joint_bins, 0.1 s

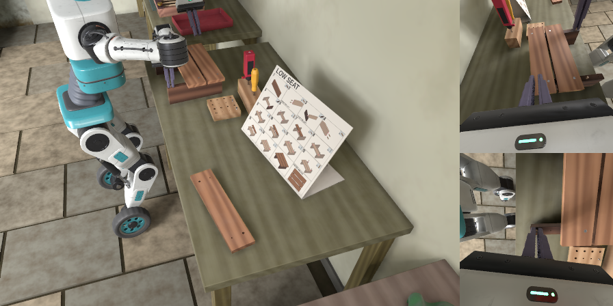R joints 110 55 -117 140 -92 65 8, 303 -157 101, 5 16 -99, 97 -25 0, 6. L joints 98 40 -108 74 -36 63 -77, 542 101 169, -6 -70 -71, -100 8 0, 9. Torso joints 332. Base. Camera -66 -1475 998, 32 64 -70, 90 -44 0

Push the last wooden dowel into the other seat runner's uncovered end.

127 128 127 128 127 127 128 0 128 128 128 127 128 128 128 19 128 128 128 128
